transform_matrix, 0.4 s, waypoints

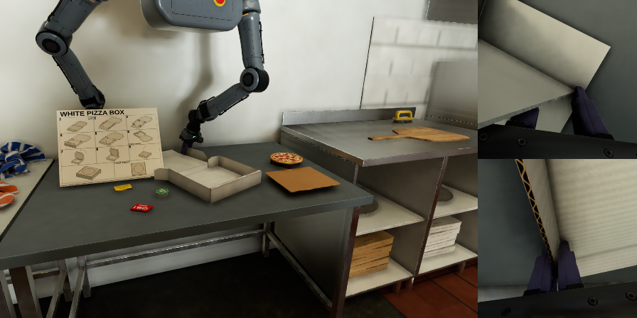R 318 -107 20, 38 16 -91, -20 97 9, 10. L 322 340 34, -23 26 -94, 97 3 -23, 41. Base. Camera -1005 526 461, 76 -57 -31, -59 -81 2
right matrix: -0.904 -0.205 0.376 0.318 -0.154 0.975 0.161 -0.107 -0.399 0.088 -0.913 0.020; gripper: 0.010
left matrix: 0.032 0.972 -0.233 0.322 0.965 0.031 0.260 0.340 0.259 -0.233 -0.937 0.034; gripper: 0.041
base: 0.000 0.000 0.000

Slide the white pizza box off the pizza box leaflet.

right matrix: -0.910 -0.186 0.371 0.313 -0.172 0.982 0.071 -0.142 -0.377 0.001 -0.926 0.008; gripper: 0.000
left matrix: 0.075 0.970 -0.230 0.316 0.941 0.008 0.337 0.367 0.329 -0.242 -0.913 0.031; gripper: 0.040
